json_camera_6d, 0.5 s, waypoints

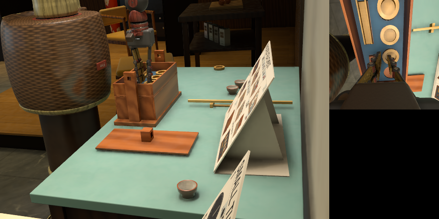R -73 -122 1440, 9 93 36, 94 5 -35, 20. Base. Camera 1313, -9 -93 -35
{"arm": {"position": [-0.073, -0.122, 1.440], "rotation": [0.342, -0.363, 0.867, 0.936, 0.046, -0.350], "gripper": 0.020}, "base": [0.000, 0.000, 0.000]}

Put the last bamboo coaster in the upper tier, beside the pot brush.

{"arm": {"position": [-0.066, -0.204, 1.436], "rotation": [0.359, -0.361, 0.861, 0.929, 0.049, -0.367], "gripper": 0.020}, "base": [0.000, 0.000, 0.000]}
